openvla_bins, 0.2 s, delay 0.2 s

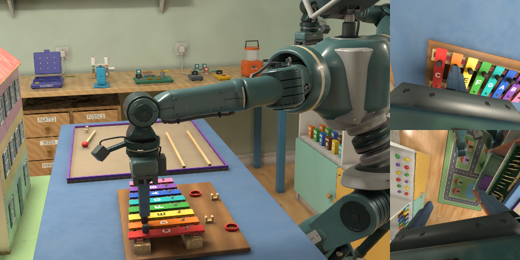R 413 -239 1898, 2 96 26, -74 19 -64, 110. L -102 161 1049, 1 96 27, -19 -26 95, 0. Base. Camera 505, -2 -96 -26

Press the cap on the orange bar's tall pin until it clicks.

128 128 128 128 128 128 255 128 133 129 128 128 128 0 128 128 128
